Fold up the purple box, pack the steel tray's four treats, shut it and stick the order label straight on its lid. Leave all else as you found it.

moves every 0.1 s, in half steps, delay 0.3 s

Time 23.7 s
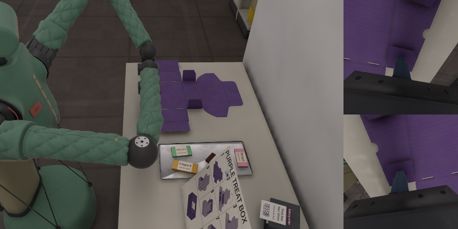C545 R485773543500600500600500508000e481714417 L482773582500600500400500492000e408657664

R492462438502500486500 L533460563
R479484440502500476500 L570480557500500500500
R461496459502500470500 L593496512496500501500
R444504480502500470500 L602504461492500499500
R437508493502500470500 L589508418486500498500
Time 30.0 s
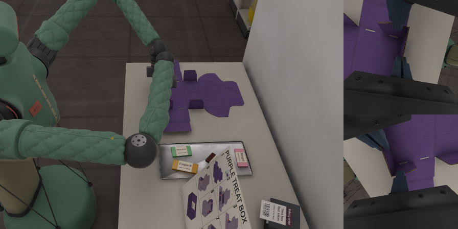C545 R503757535500600500600500508000e481704411 L496762553503591459400500491002e416664663

R601462510499518498540 L496512498
R624482513500524497540e505496559
R634494513502526499525e504498568
R634502513502526499500e505504582
R604536513499520498500
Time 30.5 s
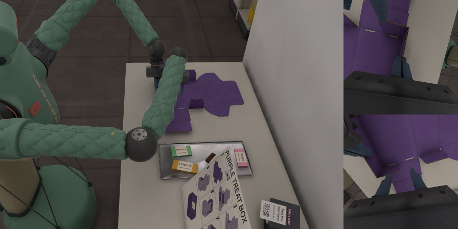C545 R524751537499600500600501495071e481701418 L495762553504591459400500490002e416664663

R574576514500512497500
R536594510500506497500
R505584506e501548527
R494550502
hold
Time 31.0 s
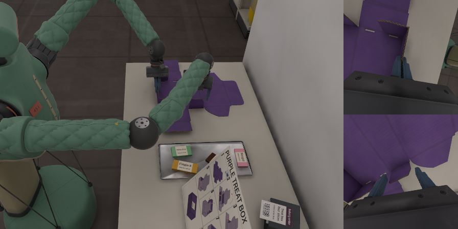C545 R549765541499600500598501480075e482709433 L496762553504591459400500490002e416664663

R497498500
hold
hold
R499496498
hold
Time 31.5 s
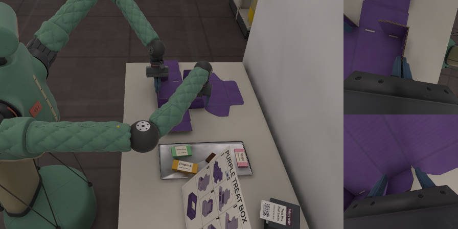C545 R548772541500600500598500480075e482711433 L495762553504591459400500490002e416664663

R497494500
hold
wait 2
R489504496
R480508498
R482490496
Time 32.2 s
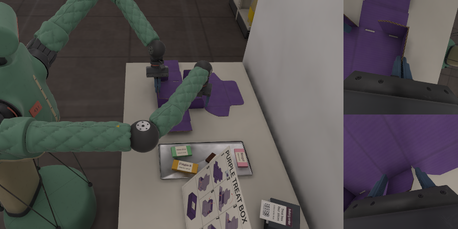C545 R548771541500600500598500480075e482711433 L495762553504591459400500490002e416664663

R486464498
R478446497
R469442496500498500500
R455446492500488500500e500478487
R445452487500478503500e498480478
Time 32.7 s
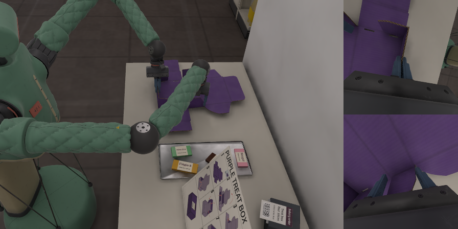C545 R544766541500600500598500480076e482709430 L495762553504591459400500490002e416664663

R435462482500472503500e498484471
R431476483498470501500
R429488484500472503500
R429500487500478503500
R437512488500488503500
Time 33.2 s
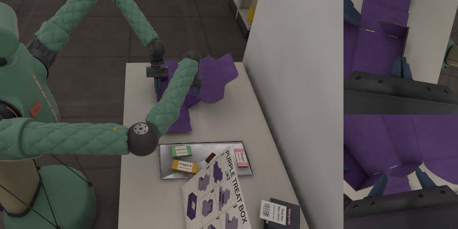C545 R530756538501600500600499499076e482703421 L495762553504591459400500491002e415665663

R448516492
R471516495
R492512499
R497510502
R496510505
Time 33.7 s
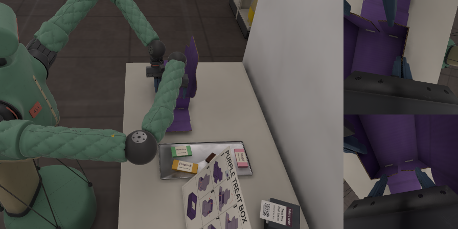C545 R517757536501600500600499510074e481704414 L495762553504591459400500491002e415665663

hold
hold
hold
L499512498501500502519
hold
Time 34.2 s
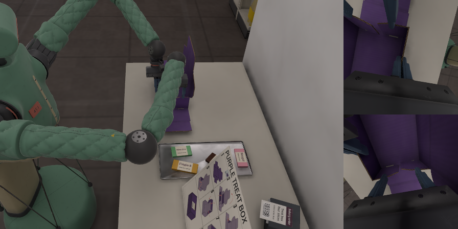C545 R517757537501600500600499510075e481705415 L495762553504591459400500491002e416665663

L498510497502500499500
hold
L493470498
L489432499
L491414525502488503500
L499426567506468508500
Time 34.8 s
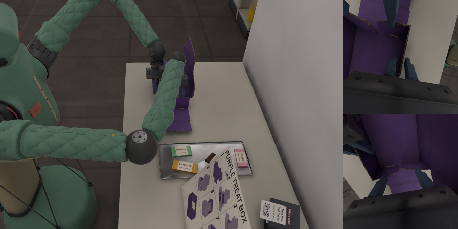C545 R517757537501600500600499510075e481704415 L495764553504591459400500491021e415665663

L507452603509452511478
L515480620511444514500
L519496629512438516500
L521500631514438515500
L520500634514436515500
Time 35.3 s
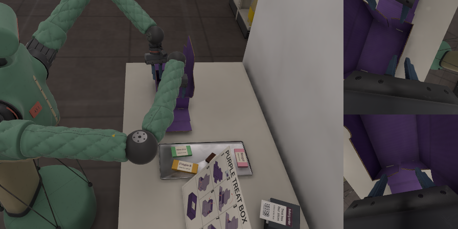C545 R517757537500600500600500510075e481705415 L495747569508593465406495465003e398666671

L517502633514436515500
L516510632515436516500
L517520629515436516500e499480496
L517532626514438515500
L516542625514436515500
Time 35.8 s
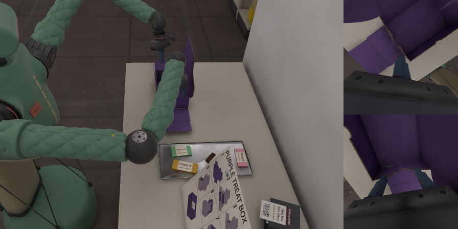C545 R517757537500600500600500510075e481705415 L501748605511598481443490418000e387670676

L512560610514440515500
L510578591514448512500
L505586562511464507500
L502578529505484504500
L499556498
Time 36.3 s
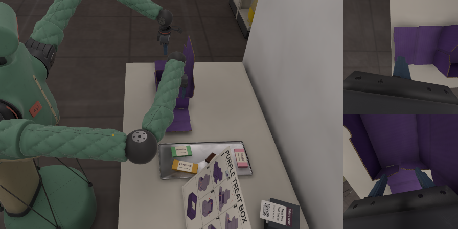C545 R517757537500600500600500510075e481704415 L506761637503600496497496400000e390667674

L500520474
L501476462490500497500
L501432456472500496500
L502410450456500496530
L502406435448500495500
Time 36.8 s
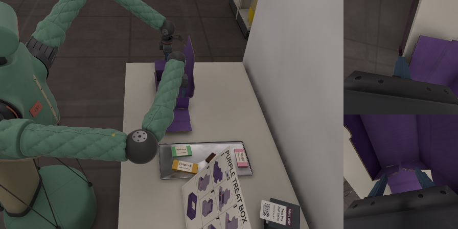C545 R517757537501600500600499510075e481704415 L507775639500600499509499400000e395668674

L505424425445500495540
L504456424451500495540
L504484426462500497538
L503496432478500497500
L500502432488500501500
